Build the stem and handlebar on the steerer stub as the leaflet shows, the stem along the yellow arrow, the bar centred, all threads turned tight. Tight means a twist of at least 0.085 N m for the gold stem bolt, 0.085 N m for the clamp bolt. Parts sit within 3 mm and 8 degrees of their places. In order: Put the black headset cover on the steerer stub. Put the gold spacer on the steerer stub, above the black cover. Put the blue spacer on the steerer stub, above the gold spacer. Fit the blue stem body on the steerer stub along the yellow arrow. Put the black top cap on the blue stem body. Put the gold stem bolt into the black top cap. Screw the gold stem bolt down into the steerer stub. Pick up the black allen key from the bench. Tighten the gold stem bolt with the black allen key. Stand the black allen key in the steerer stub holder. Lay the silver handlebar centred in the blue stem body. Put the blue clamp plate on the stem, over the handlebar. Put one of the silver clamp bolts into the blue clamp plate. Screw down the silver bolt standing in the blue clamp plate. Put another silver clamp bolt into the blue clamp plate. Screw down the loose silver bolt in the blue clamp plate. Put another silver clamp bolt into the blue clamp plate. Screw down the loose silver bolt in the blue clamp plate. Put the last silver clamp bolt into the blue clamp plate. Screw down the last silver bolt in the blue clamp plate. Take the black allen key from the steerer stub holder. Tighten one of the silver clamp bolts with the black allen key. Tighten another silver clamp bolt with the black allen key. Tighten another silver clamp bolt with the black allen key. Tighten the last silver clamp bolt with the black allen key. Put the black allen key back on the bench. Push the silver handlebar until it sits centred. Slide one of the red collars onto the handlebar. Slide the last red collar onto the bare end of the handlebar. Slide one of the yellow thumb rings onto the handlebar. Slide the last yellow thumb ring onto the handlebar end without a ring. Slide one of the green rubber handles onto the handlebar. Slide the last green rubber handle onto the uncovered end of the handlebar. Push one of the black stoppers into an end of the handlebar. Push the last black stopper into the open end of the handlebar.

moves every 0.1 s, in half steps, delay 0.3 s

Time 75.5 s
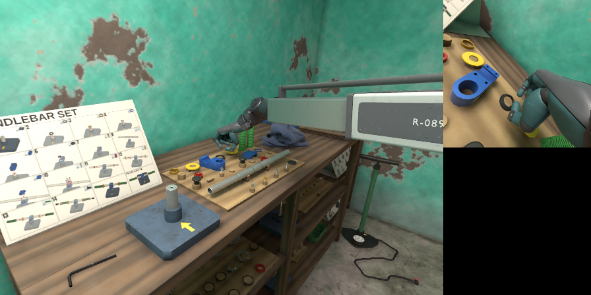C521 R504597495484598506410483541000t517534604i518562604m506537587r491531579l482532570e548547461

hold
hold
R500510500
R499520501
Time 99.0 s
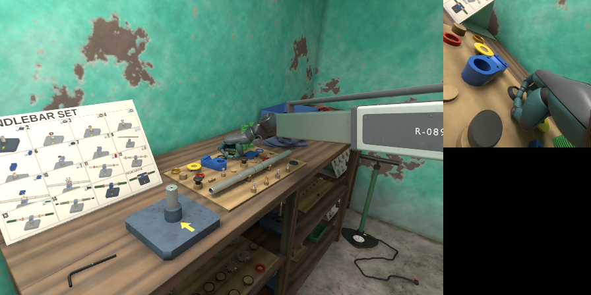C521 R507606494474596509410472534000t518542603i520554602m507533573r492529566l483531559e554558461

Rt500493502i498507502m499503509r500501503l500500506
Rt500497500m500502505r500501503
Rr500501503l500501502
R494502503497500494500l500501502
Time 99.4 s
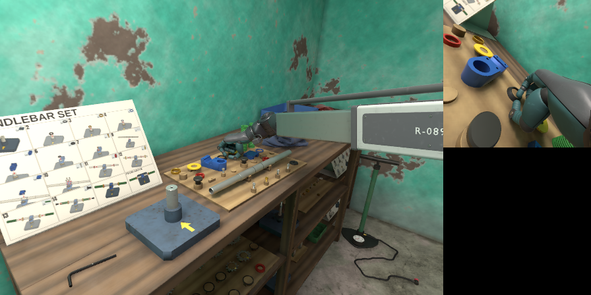C521 R507605494474596509410472534000t517534604i519561604m506535585r491530573l482531566e554557461

R490504507495500489500r500501503l500501502
R491508505496500490500r500500502
R496510501l501500502
hold
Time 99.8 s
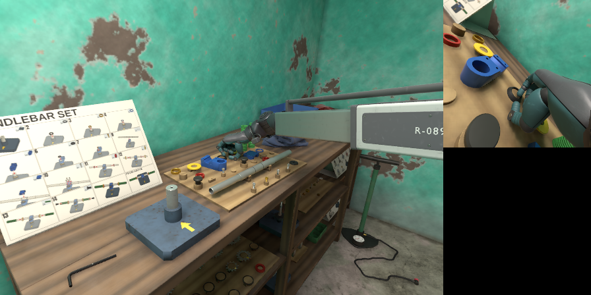C521 R506605495478597507409477535001t518534604i518563605m506536586r492531577l481532568e552556462

R499508501
Rt501499501
R499508501
Rt500501501i500498500
Rt500505500i500495499
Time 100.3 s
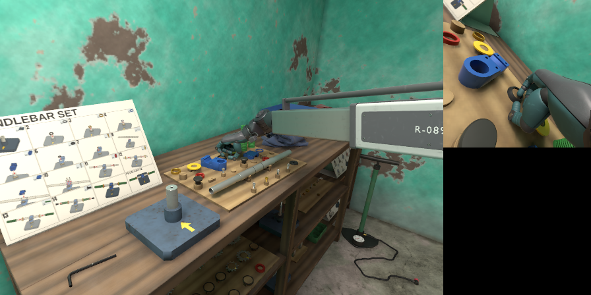C521 R506606495480598506409480535001t517534604i518563605m506536586r492531578l482532570e550556463

Ri501495499
Ri501495499
Ri501495499
Ri501496499
Rt500502500i500496499
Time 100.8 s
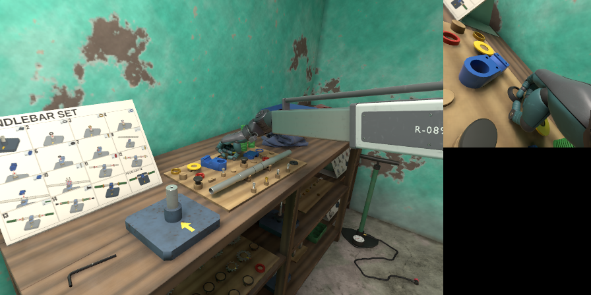C521 R506606494481598506409480535000t517537604i519558604m506536586r492531578l482532570e550556463

Rt501500500i500499500
Rt501502498i500497498m500499499r500500498l500500499
Rm500498497r500499496l501500498
Rt501503498i501496498m500498496l501499497
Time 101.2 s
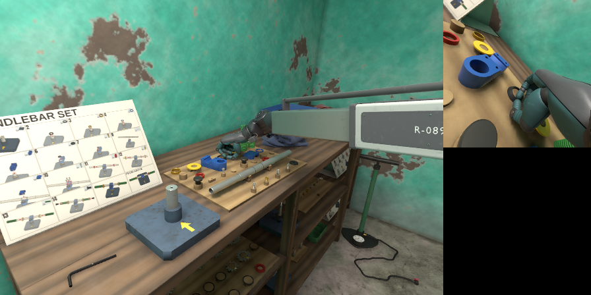C521 R505606495480598506409479535000t517539604i520554603m506536586r492531578l482532570e550556463

Rt501503499m500499496r500499496l501499497
Rm500499497r500499496
Rm500499497l501500498
hold
hold
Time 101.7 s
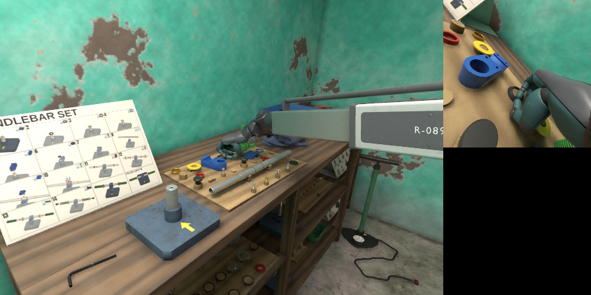C521 R506606495480598506409479535000t518539602i520554602m506534581r492530573l483531565e551556463

R501504501503500506500
R501502501504500510500
R503500500505500511500
R503500500505500511500
R501500501
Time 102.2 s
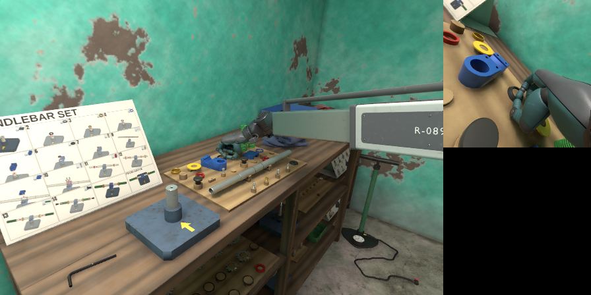C521 R506606495476597508410475535000t518539603i520554603m506534580r492530573l483531565e552557462

hold
hold
Rt500503499i500496498m500500499r500500498
hold
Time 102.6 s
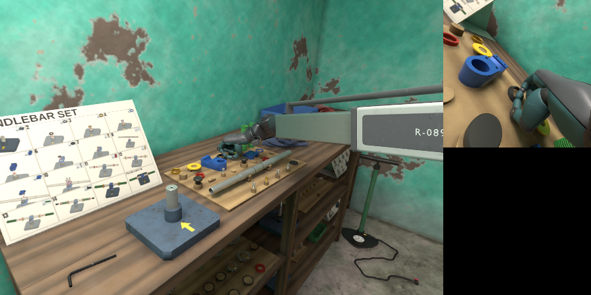C521 R506606495472595510411470534000t518539603i520553602m506534580r492530573l483531565e554559461

R504502499500500503500r500500497l501500499
R507502499501500504500m500500499
R509502497501500504500t500504499i501495497m500500498r500500497
R509502497t500504498l501500499
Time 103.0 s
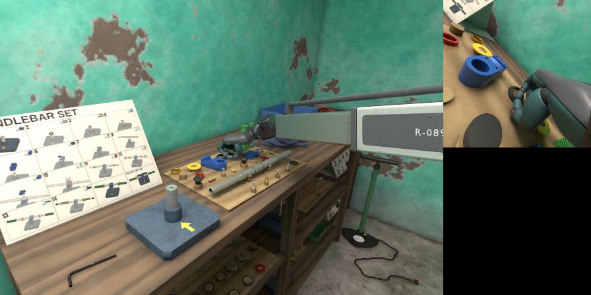C521 R506606495471595510411469534000t517540603i520553603m506534579r492530572l483531564e554559461

Rt501505498i501494497m500500498r500500497
Rt501502498i501496498
Ri501497498m500500501r499500499l500500501
Rm500500502r499500500l500500502
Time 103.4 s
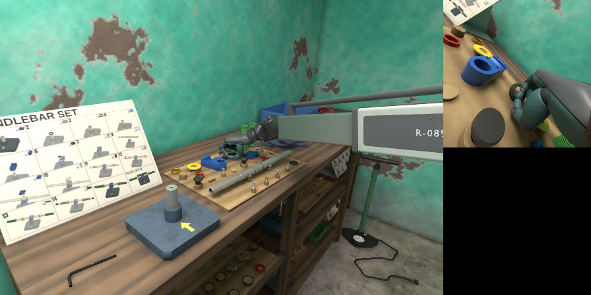C521 R507605494469594511412467534000t517540603i520553602m507534577r492530570l483531562e556560460

R503504500r499500501
R509502497
R517502495
R520502495i500497499m500500501l501501501
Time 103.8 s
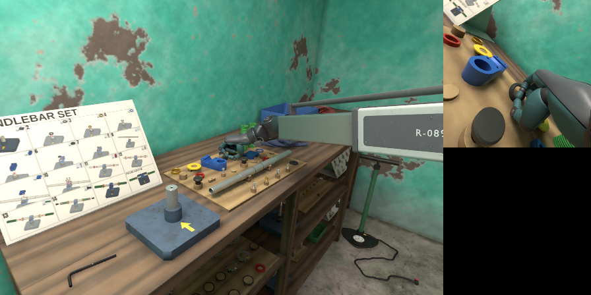C521 R507605494469594511412467534000t518540603i520553602m507534578r492530570l482531563e556560460

R520502495
R519502494
R520504492l501500501
R520504492
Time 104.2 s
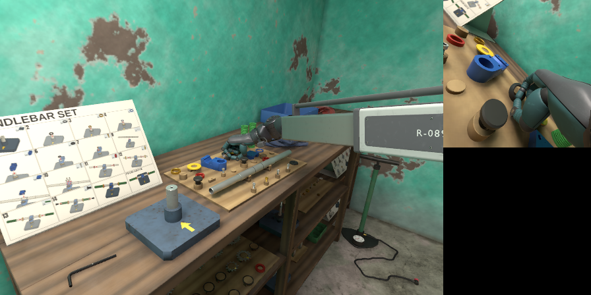C521 R511605493469594511412467534000t518540602i520553602m507534579r492530571l482531564e559560459

R519504494
R511504498
R506504500
hold
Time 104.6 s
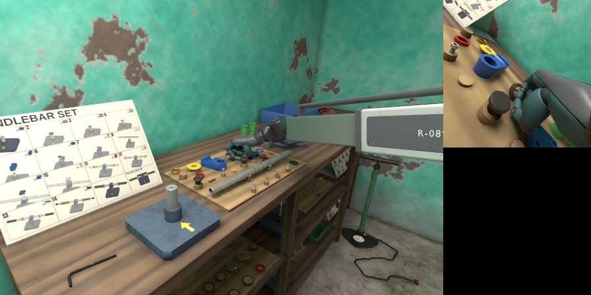C521 R515605491469594511412467534000t518540602i520553602m507533579r492530571l483531564e563559457

hold
R501504501499500493500
R501506501496500487500
R499508501493500484500
R500508503495500486500i500498499
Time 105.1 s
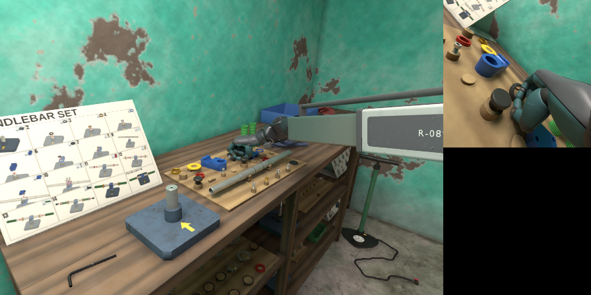C521 R515605491469595511412468534000t518540602i520553602m507533579r492530571l483531564e563559457

R501508501497500491500t500501500i500499500r500500499l500500501
R501508501t500499500i500500501r500500499l500501500
Ri500501500r499500500l501500500
Rt500498501i500501501r499500500l501500500
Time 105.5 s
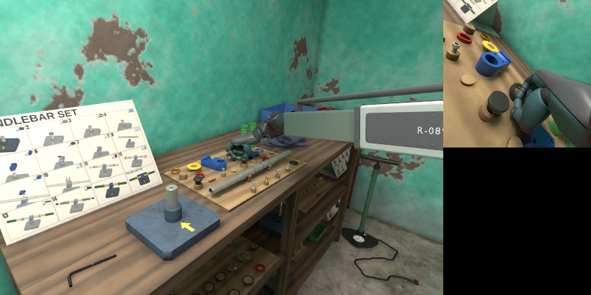C521 R515606491479598507409478535000t517540602i520553601m507534579r492530571l482531564e560556458

Rt500498500i500502501r500500501
Rt500496501i499503502r501500500
Rt500494501i498509504m500501502r500500501l500500502
Ri498509504m500501503r500501503l500500504
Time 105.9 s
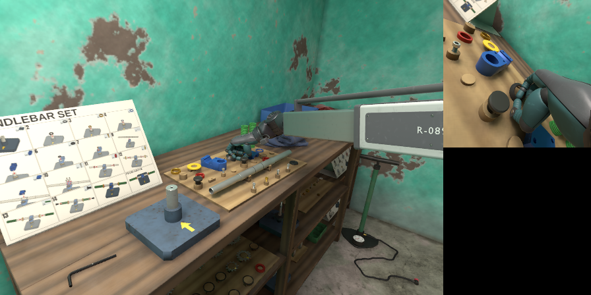C521 R515606491480598507409479535000t517539602i520554601m507534579r491530572l482531564e559556458

Rt500494503i499505502m500501503l500500504
R500504500t500494503m500501503r500501503l500501504
R500490500t500493503m500501503r500501503
R500474500m500501503l500501502
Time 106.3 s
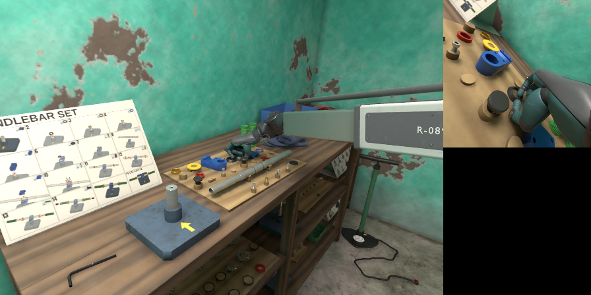C521 R515606491480598507409479536000t518537602i518563605m507535582r492530575l482531567e559556458

R500462500t500498501m500501503l500501502
R500464500t500502500l500501502
R501478501t500503499
hold
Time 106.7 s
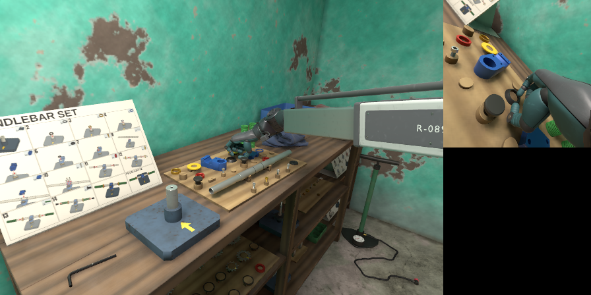C521 R515601491480598507409479535004t518530605i518563605m507536585r492531578l482532569e559551458

hold
hold
R500480500
R500458500
R500436500
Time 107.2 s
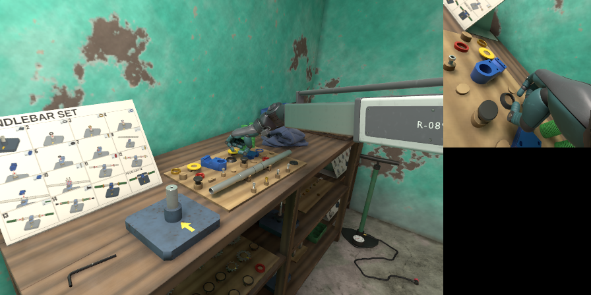C521 R515598491480598507409479535001t518533604i518563605m507536586r492532578l482532570e560549458

R499420501
R499412501
R500414500
R500430500
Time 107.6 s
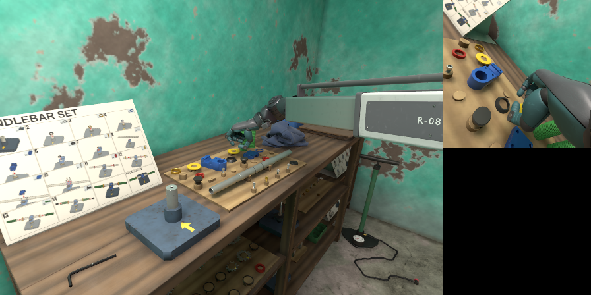C521 R515587491480598507409479535001t518533604i518563605m507536586r492532578l482532570e560537458

R500450500
R499472501
hold
hold
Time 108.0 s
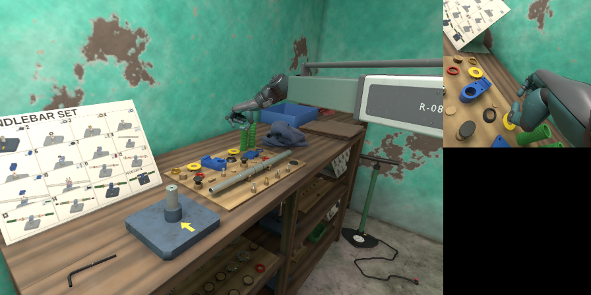C521 R515570491480598507409479535001t518533604i518563605m507536586r492532578l482532570e560524457

hold
R501500501 B501498500
B505491500
B511481500
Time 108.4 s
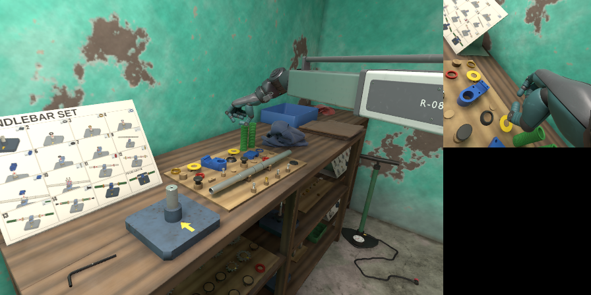C521 R515568491480598507409479535001t518533604i518563605m507536586r492532578l482532570e559523457

B516472500
B520463500
B524456500
B528451500
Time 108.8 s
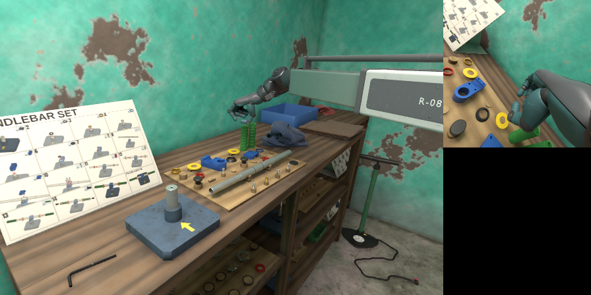C521 R518568497480598507409479535001t518533604i518563605m507536586r492532578l482532570e562523462

B530447500
B532444500
B532443500
B531444500
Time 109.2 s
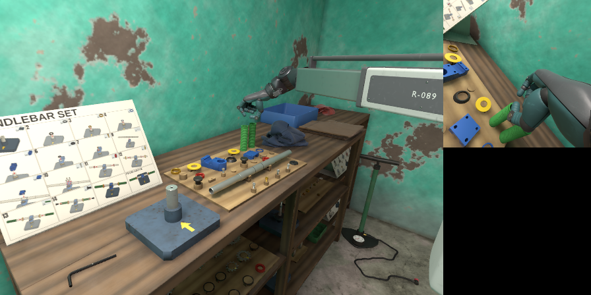C521 R530568520480598507409479535001t518533604i518563605m507536586r492532578l482532570e575523487

B529447500
B527453501
B523459501
B518467500
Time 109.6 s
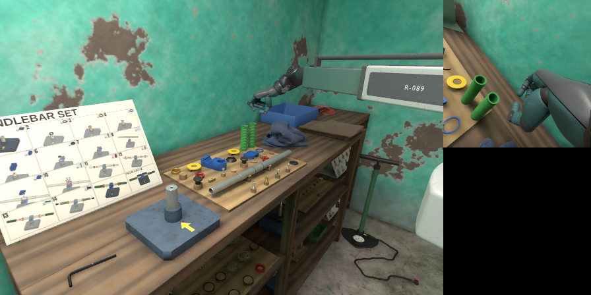C521 R542568543480598507409479535001t518533604i518563605m507536586r492532578l482532570e585523506

B514476500
B509485500
hold
hold
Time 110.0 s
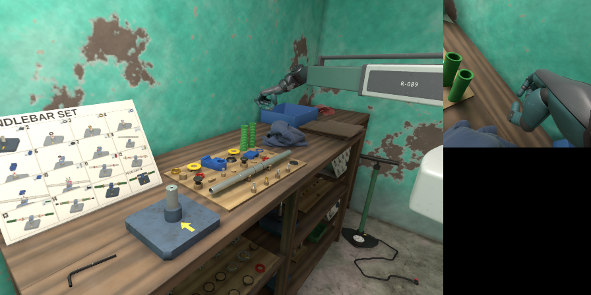C521 R551568561480598507409479535001t518533604i518563605m507536586r492532578l482532570e595523527

hold
hold
hold
Rt501501500i500501500
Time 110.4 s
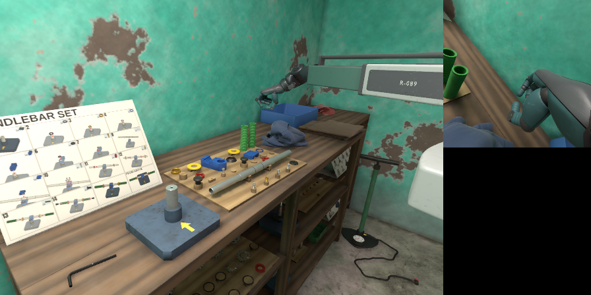C521 R552568562480598507409479535001t518533604i518563605m507536586r492532578l482532570e596523528

Rt516508503i499512506m499504509r499501502
Rt537524499i499538509m497534533r498512521l499503508
Rt544540488i504561499m495581531r492556540l490525529
Rt531551475i508562483m499603502r488591524l481562527
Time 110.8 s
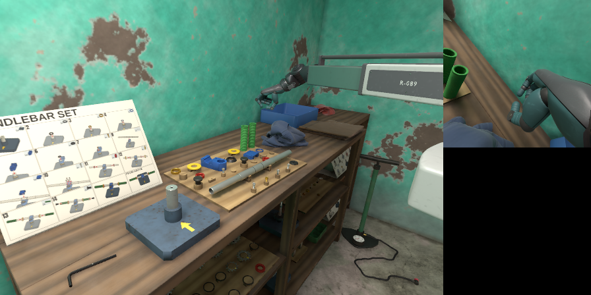C521 R552568562480598507409479535001t518534604i518563605m507536587r492532578l482532570e596523528

Rt505550469i508541479m501581480r492592496l478576506
Rt491535476i506518485m502540476r498556481l487562485
Rt493516488i502501499m501508493r502520486l495530483
Rt497505496i501492507m500495504r501506494l499510491
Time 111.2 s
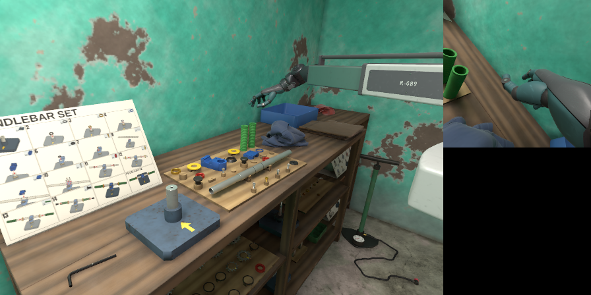C521 R552568562480598507409479535034t568586585i524634599m504637609r480615613l464587602e596523528

Rt502497503i498473516m500479514r502496503l500499500
Rt504494505i498460513m500462516r503475512l503486509
Rt503495505i498461507m500457510r504463513l505474511
Rt504496502i499477501m500469504r504459506l506469509
